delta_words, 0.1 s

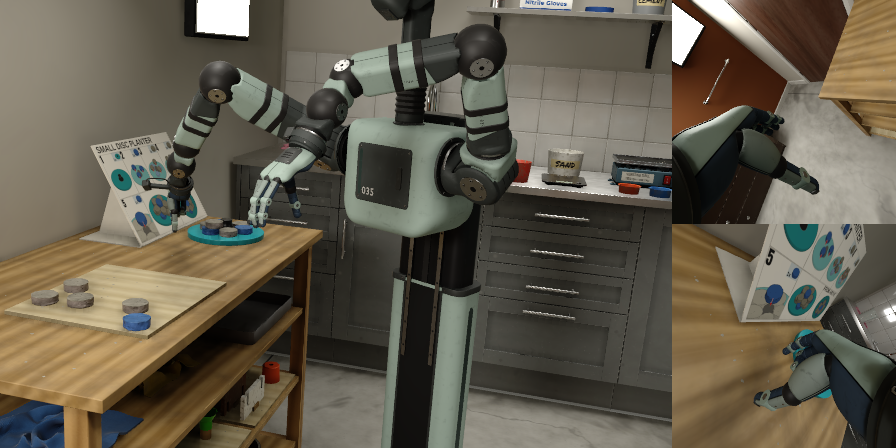R -398 466 1873, 1 100 0, -25 0 97, 45, tips 13 0 104, 13 78 105, 5 37 62, -8 34 56. L -84 271 1188, 0 100 0, 68 0 74, 81, tips 13 10 103, 18 -89 104, 3 -89 105, -11 -90 102. Base. Camera 549, 1 23 97, 100 -6 0

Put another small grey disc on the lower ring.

R left 20 down 3 near 50 ccw 2 close 1t500500500i500500500m500500500r500500500 L right 0 tipaway 0 B500500500
